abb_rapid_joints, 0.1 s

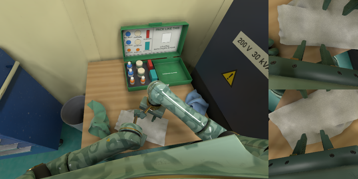R joints 13 20 -36 107 77 -129 -53, 325 -134 54, -9 11 -99, 64 77 2, 38. L joints 20 9 -75 106 40 -110 74, 263 -45 48, 27 -13 -95, -62 -78 -7, 41. Torso joints 415. Base. Head -11 56. Camera 111 -14 659, 55 -11 -83, -20 -98 0
T_ROB_R: MoveAbsJ [13.4,20.1,-35.9,107.4,76.9,-128.5,-52.6], vmax, fine, tool0;
T_ROB_R: g_MoveTo 38.4;
T_ROB_L: MoveAbsJ [20.3,8.8,-75.4,106.3,40.2,-110.4,73.6], vmax, fine, tool0;
T_ROB_L: g_MoveTo 40.8;
Set_torso [414.8];
Set_base [0.0,0.0,0.0];
Set_head [-11.4,56.2];

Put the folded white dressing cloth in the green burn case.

T_ROB_R: MoveAbsJ [16.4,17.4,-37.9,102.4,76.6,-129.1,-59.7], vmax, fine, tool0;
T_ROB_L: MoveAbsJ [17.8,6.4,-75.1,103.3,35.1,-107.8,79.5], vmax, fine, tool0;
Set_base [-0.1,0.2,0.0];
Set_head [-11.3,56.2];
